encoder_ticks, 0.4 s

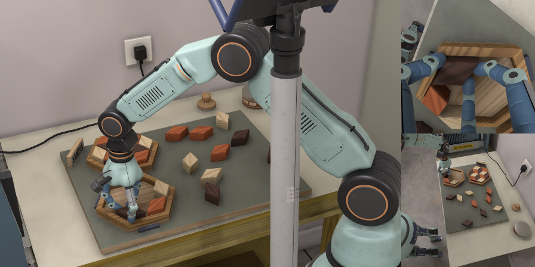R joints -52 39 89 -5 47 47, 327 444 60, -3 2 -100, 99 13 -3, 31, tips 0 -41 147, 13 8 145, -12 8 145. Torso joints 289. Base. Camera -928 630 1111, 80 -24 -55, -30 -96 -1
1461,2497,3064,1994,2585,2583,31,0,-41,147,13,8,145,-12,8,145,289,0,0,2048

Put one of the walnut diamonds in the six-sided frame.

1461,2497,3064,1994,2585,2583,37,0,-47,148,15,9,146,-14,9,145,289,0,0,2048
